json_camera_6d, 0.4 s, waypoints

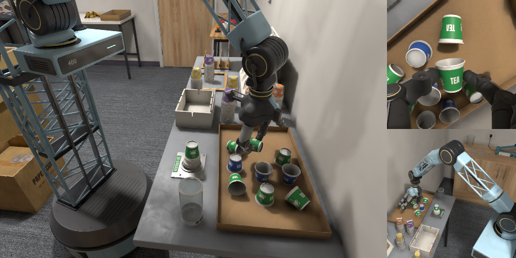R 189 40 730, 8 74 67, 69 -53 49, 37, tips 0 -32 176, 30 119 162, 0 28 178, -30 118 163. Base. Camera 1387, -2 -82 -58
{"arm": {"position": [0.189, 0.040, 0.730], "rotation": [-0.717, -0.425, 0.552, 0.692, -0.526, 0.495], "gripper": 0.037, "thumb": [0.000, -0.032, 0.176], "index": [0.030, 0.119, 0.162], "middle": [0.000, 0.028, 0.178], "ring": [-0.030, 0.118, 0.163]}, "base": [0.000, 0.000, 0.000]}

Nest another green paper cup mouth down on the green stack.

{"arm": {"position": [0.146, 0.025, 0.717], "rotation": [-0.731, -0.166, 0.661, 0.597, -0.625, 0.503], "gripper": 0.022, "thumb": [0.000, -0.030, 0.175], "index": [0.030, 0.120, 0.162], "middle": [0.000, 0.025, 0.177], "ring": [-0.030, 0.119, 0.162]}, "base": [0.000, 0.000, 0.000]}
